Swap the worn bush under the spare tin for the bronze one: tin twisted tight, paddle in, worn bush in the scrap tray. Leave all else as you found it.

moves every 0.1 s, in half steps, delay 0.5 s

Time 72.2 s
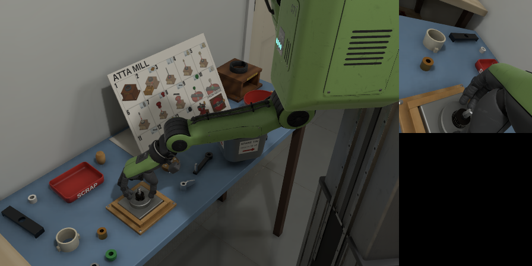C537 R463699441500600500400500504042t515518625i523575626m506575625r490540566e558633451

Rt500505500i500494500m500495500
Rt500505500i500494500m500495500
Rt500505500i500494500m500495500
Rt500506500i500499500m500495500
Rt500501499m500498500
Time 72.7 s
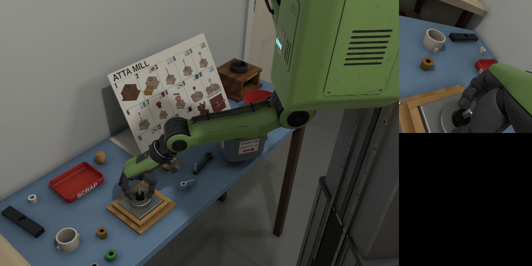C537 R463699441500600500400500504031t515525625i523570626m506570625r490540566e558633451

Rt500508497i499495498m500498498r500500499
Rt501513496i499491498m500495498r500500497
Rm500495497
R500488500i499492498r500500497
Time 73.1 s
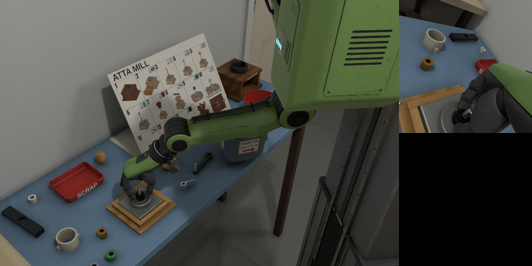C537 R463699441500600500400500504019t515530625i524564626m506564625r490540566e558633451

R500468500r500500497
R500450500
R500442500500502500500r500500497
R488444505500502506500t501514495i499492497m499495498
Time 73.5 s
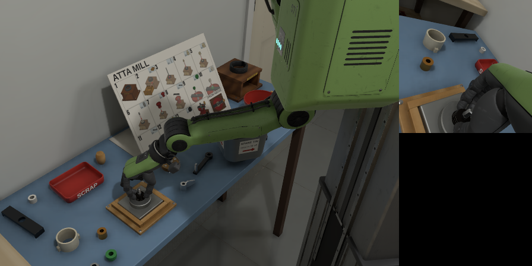C537 R463699441500600500400500504017t515531624i524563626m506563625r490540565e558633451

R465452512501502514500t501516495i499491497m499494498r500501497
R443468522501500525500t502518494i498490497m500493498r500501497
R431488530500496533500
R421504534502496537500r500501498
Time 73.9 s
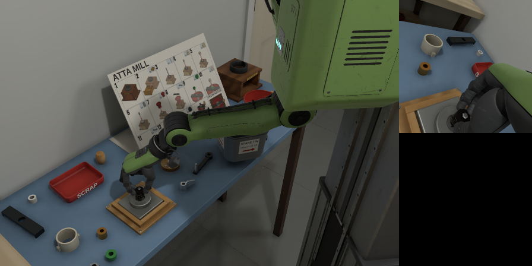C537 R463694441500600500400500505017t515531625i524562626m506563624r490540561e559633452

R414512539502496537500t502517495
R409520542502496534500
R408526546502498531500
R408526546500500527500
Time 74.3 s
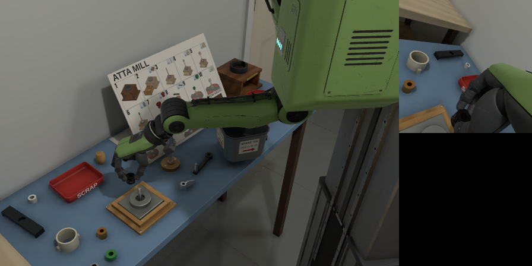C537 R456684444490599501401490505016t515532624i524562626m506563625r490541558e557632455

R408524546500502524500
R420520541501502520500
R440514532501502514500
R464506519500502508500
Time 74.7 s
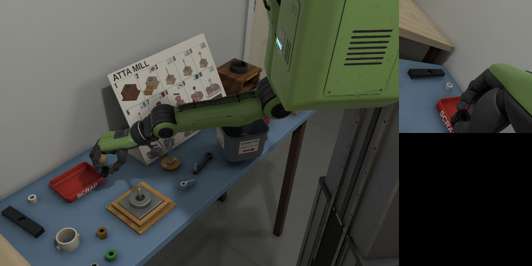C537 R437686451465594501406465502016t515532624i524562626m506563625r490542556e548632459

R485500508
Rt502512497i499492498m499495498r500501500
hold
hold
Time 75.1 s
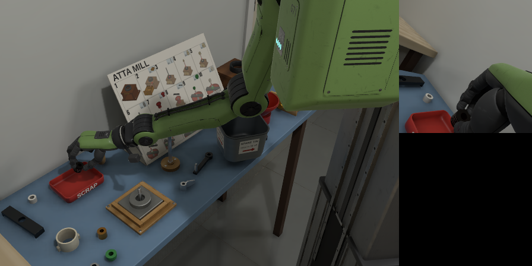C537 R418691461449586502414449503016t515532624i524562626m506563625r490542556e530631459

R496514502m500495498
R492528503500502500500
R492542500
R496548499500502500500
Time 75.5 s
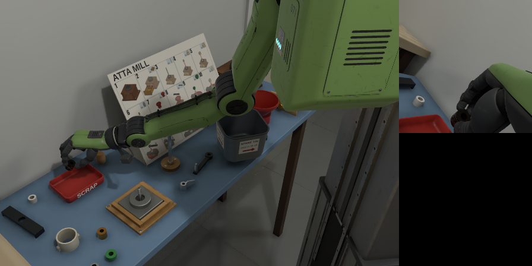C537 R413692463446584502416446503016t515532624i524562626m506563625r490542556e524630459

R500546500
R500536500500502500500
R500522500
R501514499
